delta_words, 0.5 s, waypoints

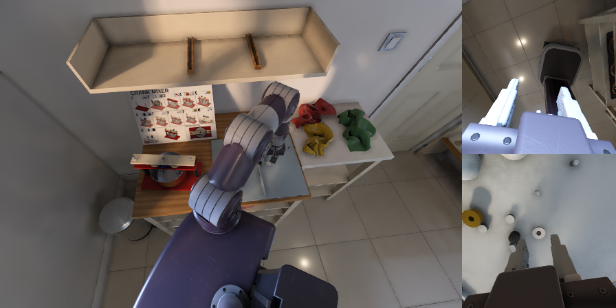R 199 834 491, 0 100 0, 100 0 -3, 36. L -393 604 -171, 0 100 0, 40 0 92, 60. Base. Head -67 58. Camera 897, 0 85 53, 100 0 0

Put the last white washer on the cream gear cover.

R left 1 down 42 L right 0 tipaway 0 B500500500 E501500
